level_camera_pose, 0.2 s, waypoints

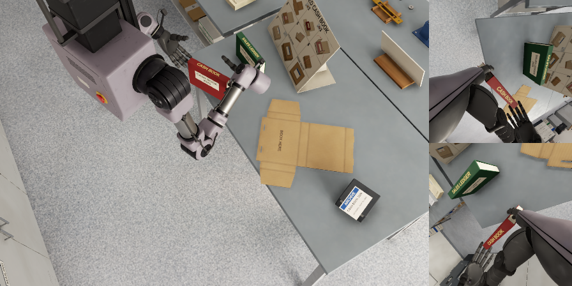R -21 1327 1051, -76 4 64, 14 98 11, 96, tips 23 -32 114, 30 143 97, 5 149 105, -20 145 97, -45 124 83. L -165 1330 1157, 86 4 -50, -5 -98 -17, 96, tips 23 32 114, 30 -143 97, 5 -150 104, -20 -145 97, -44 -122 85. Base. Camera 1581, -4 88 47, 100 5 0
R495832513424504564514598511096t500500500i500500500m500500500r500500500l500500500 L459833539586504450495402483096t500500500i500500500m500500500r500500500l500500500 B500500500

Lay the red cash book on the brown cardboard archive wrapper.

R486829507425496566506599513096t500499499m500477516 L454829532583496444489401492096t500501500m500524517
